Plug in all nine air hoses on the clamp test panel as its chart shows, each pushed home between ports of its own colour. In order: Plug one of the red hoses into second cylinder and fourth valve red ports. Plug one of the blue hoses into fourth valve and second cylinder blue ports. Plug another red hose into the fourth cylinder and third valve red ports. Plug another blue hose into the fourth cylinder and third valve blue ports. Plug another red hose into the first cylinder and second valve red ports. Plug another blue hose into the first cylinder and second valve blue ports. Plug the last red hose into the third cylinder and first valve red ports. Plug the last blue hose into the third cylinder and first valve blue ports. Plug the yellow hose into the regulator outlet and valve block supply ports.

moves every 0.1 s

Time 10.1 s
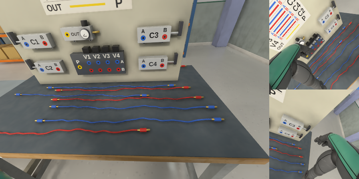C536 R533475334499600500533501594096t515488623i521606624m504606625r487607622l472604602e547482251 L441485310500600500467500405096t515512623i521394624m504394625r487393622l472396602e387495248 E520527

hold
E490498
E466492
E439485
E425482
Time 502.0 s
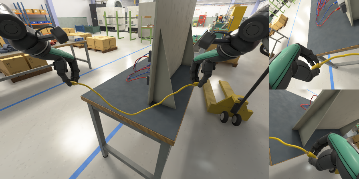C533 R558552341507600502480500598009t515536624i523560625m506559625r490543556l478542551e605558271 L441552341499600500483500401009t515465624i524442626m506441625r490458556l478459551e379538264 E500528

B503558459
B502556461
B502554462
B502551463
B502549466
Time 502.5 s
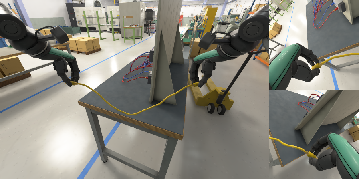C532 R558552341507600502480500598009t515535624i523560625m506559625r490543556l478542551e607558273 L441552341499600500483500401009t515465624i524442626m506441625r490458556l478459551e382538263 E500528

B501546468
Ri499491497m500490495 B501543470
B501540472
B501537474
B501533477
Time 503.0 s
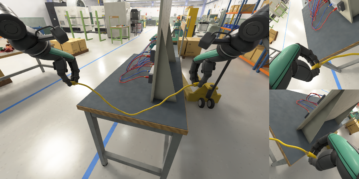C532 R558552341507600502480500598009t515535624i523560625m506559625r490543556l478542551e606558272 L441552341499600500483500401009t515465624i524442626m506441625r490458556l478459551e380538264 E500528

B500529480
B500525482
B500521484
B500518488
B500514491
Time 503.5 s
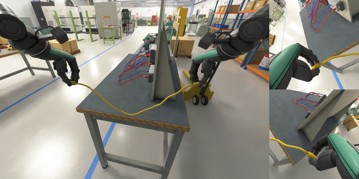C532 R558552341507600502480500598009t515535624i523560625m506559625r490543556l478542551e607558273 L441552341499600500483500401009t515465624i524442626m506441625r490458556l478459551e381538263 E500528

B501510493
hold
B500502498
B500503498
B500507495
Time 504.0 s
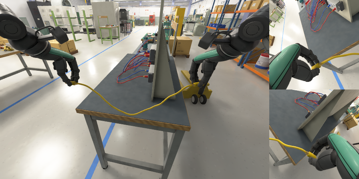C533 R557553341507600501480500598009t515535624i523560625m506559625r490543556l478542551e607558273 L441552341499600500483500401009t515465624i524442626m506441625r490458556l478459551e381538262 E500528

B500511493
B500515491
B500518488
B500522485
B500526482
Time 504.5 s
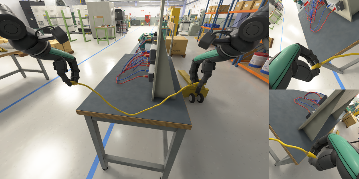C533 R558553341507600501480500598009t515535624i523560625m506559625r490543556l478542551e607558273 L441552341499600500483500401009t515465624i524442626m506441625r490458556l478459551e381538263 E500528

B501530480
B501533477
B501537475
B501540473
B501544471
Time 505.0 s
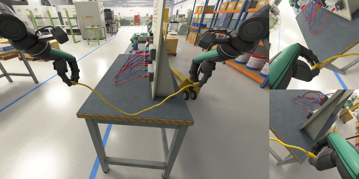C532 R558553341507600501480500598009t515535624i523560625m507559625r490543556l478542551e605558272 L441552341499600500483500401009t515465624i524442626m506441625r490458556l478459551e379538264 E500528

B501547469
B501549467
B502551465
B502554463
B502557462
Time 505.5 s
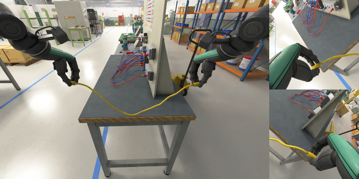C532 R558552341507600502480500598009t515535624i523560625m507559625r490543556l478542551e605558272 L441552341499600500483500401009t515465624i524442626m506441625r490458556l478459551e379538265 E500528

B502559461
B502560459
B502562458
B502563458
B503564457
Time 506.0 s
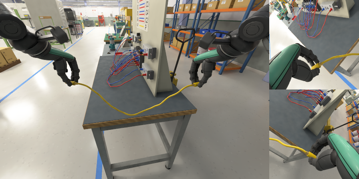C532 R558552341507600502480500598009t515535624i523560625m507559625r490543556l478542551e604558272 L441552341499600500483500401009t515465624i524442626m506441625r490458556l478459551e378538265 E500528

B503565456
B503566456
B502566456
B503566455
B503566455
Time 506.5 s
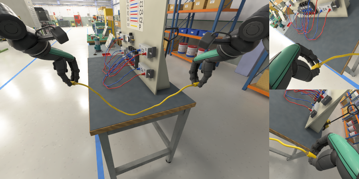C532 R558552341507600502480500598009t515535624i523560625m507559625r490543556l478542551e605558271 L441552341499600500483500401009t515465624i524442626m506441625r490458556l478459551e379538265 E500528

B503566456
B502565456
B502564457
B502563458
B503562458
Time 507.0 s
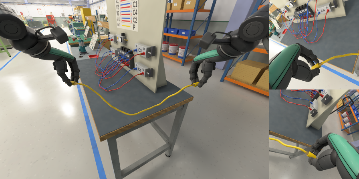C532 R558552341507600502480500598009t515535624i523560625m507559625r490543556l478542551e607558273 L441552341499600500483500401009t515465624i524442626m506441625r490458556l478459551e381538263 E500528

B503560459
B502558461
B502556463
B502554464
B501551465
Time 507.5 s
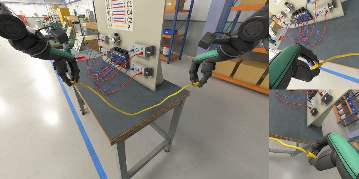C532 R558552341507600502480500598009t515535624i523560625m507559625r490543556l478542551e607558273 L441552341499600500483500401009t515465624i524442626m506441625r490458556l478459551e381538263 E500528

B501549467
B501546469
B501543471
B501540473
B501537475
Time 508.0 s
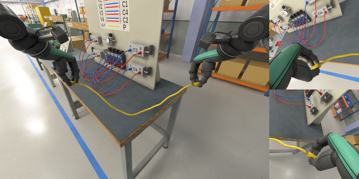C532 R558552341507600502480500598009t515535624i523560625m507559625r490543556l478542551e606558272 L441552341499600500483500401009t515465624i524442626m506441625r490458556l478459551e380538264 E500528

B501533478
B501529480
B501526483
B500522485
B500518488
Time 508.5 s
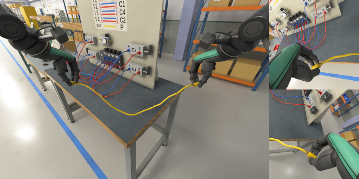C533 R558552341507600501480500598009t515535624i523560625m507559625r490543556l478542551e607558273 L441552341499600500483500401009t515465624i524442626m506441625r490458556l478459551e381538262 E500528

Rt503519493i500492497 B500514490
B500511493
B500506496
hold
B500503499
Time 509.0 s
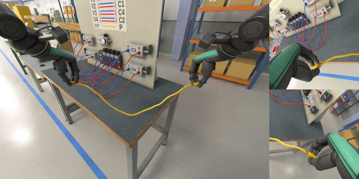C532 R558552341507600502480500598009t516535624i524559625m507559625r490543556l478542551e608558273 L441552341499600500483500401009t515465624i524442626m506441625r490458556l478459551e382538263 E500528

B501507497
B502511496
B503515495
B504520493
B504525491
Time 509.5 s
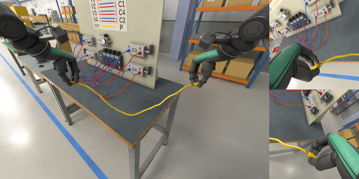C532 R558552341507600502480500598009t516535624i524559625m507559625r490543556l478542551e607558273 L441552341499600500483500401009t515465624i524442626m506441625r490458556l478459551e381538263 E500528

B505529490
B506533488
B507536487
B507540485
B508545484
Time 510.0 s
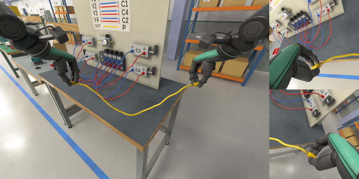C532 R558552341507600502480500598009t516535624i524559625m507559625r490543556l478542551e607558273 L441552341499600500483500401009t515465624i524442626m506441625r490458556l478459551e381538263 E500528

B509549483
B509551482
B510554480
B511558479
B511560479
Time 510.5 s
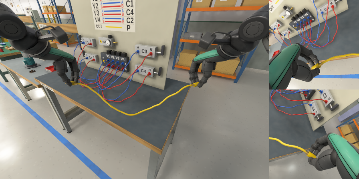C532 R557552341507600502480500598009t516535624i524559625m507559625r490543556l478542551e607558273 L441552341499600500483500401009t515465624i524442626m506441625r490458556l478459551e381538263 E500528

B511562478
B512565477
B513567476
B513568475
B514570475
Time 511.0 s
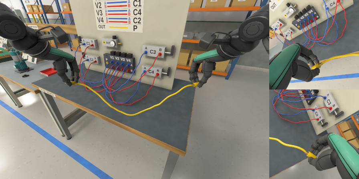C532 R558552341507600502480500598009t516535624i524559625m507559625r490543556l478542551e607558273 L441552341499600500483500401009t515465624i524442626m506441625r490458556l478459551e381538263 E500528

B514571475
B514572474
B513573474
B514573474
B514573474
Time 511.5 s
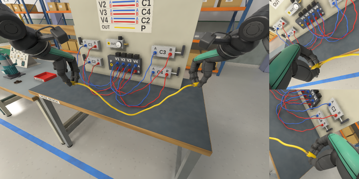C532 R558552341507600502480500598009t516535624i524559625m507559625r490543556l478542551e607558273 L441552341499600500483500401009t515465624i524442626m506441625r490458556l478459551e381538263 E500528

B514573474
B514572474
B514571474
B513570475
B513569476
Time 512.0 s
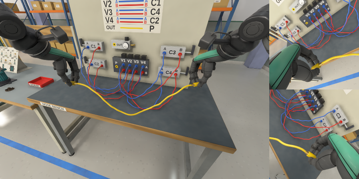C533 R558552341507600502480500598009t516535624i524559625m507559625r490543556l478542551e607558273 L441552341499600500483500401009t515465624i524442626m506441625r490458556l478459551e381538263 E500528

B513567476
B512565476
B511563477
B511560479
B511558480
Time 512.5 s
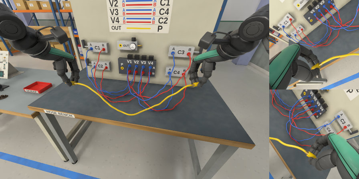C533 R558552341507600502480500598009t516535624i524559625m507559625r490543556l478542551e605558273 L441552341499600500483500401009t515465624i524442626m506441625r490458556l478459551e379538264 E500528

B511555480
B510552481
B509548483
B508545484
B507542485
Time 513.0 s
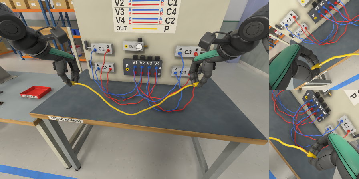C533 R558552341507600501480500598009t516535624i524559625m507559625r490543556l478542551e607558273 L441552341499600500483500401009t515465624i524442626m506441625r490458556l478459551e382538262 E500528

B506538486
B506534488
B506529490
B505525491
B503521492
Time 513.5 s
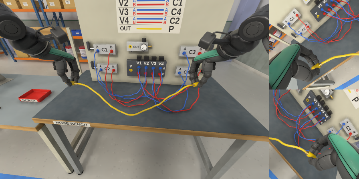C533 R558552341507600501480500598009t516535624i524559625m507559625r490543556l478542551e608558273 L441552341500600500483500401009t515465624i524442626m506441625r490458556l478459551e382538262 E500528

B502517494
B502512496
B502508497
hold
hold
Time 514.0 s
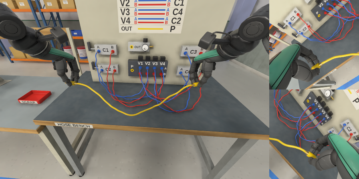C533 R558552341507600501480500598009t516535624i524559625m507559625r490543556l478542551e608558273 L441552341499600500483500401009t515465624i524442626m506441625r490458556l478459551e382538262 E500528

hold
hold
hold
hold
hold
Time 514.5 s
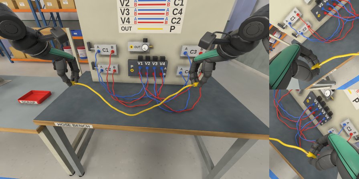C532 R558552341507600502480500598009t516535624i524559625m507559625r490543556l478542551e607558273 L441552341499600500483500401009t515465624i524442626m506441625r490458556l478459551e381538263 E500528

hold
hold
hold
hold
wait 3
R499505503 L497505504
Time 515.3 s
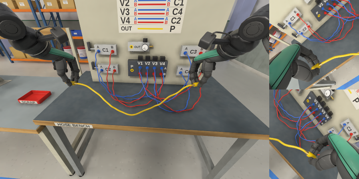C532 R558552341507600501480500598009t516535624i524559625m507559625r490543556l478542551e607558273 L441552341499600500483500401009t515465624i524442626m506441625r490458556l478459551e381538263 E500528

R497513506 L494512509
R495522511500501500500 L490521515
R494529515500503500500 L486528520500499500500
R494536518500505500500 L483535524500497500500
R493540519500506500500 L482538525500497500500
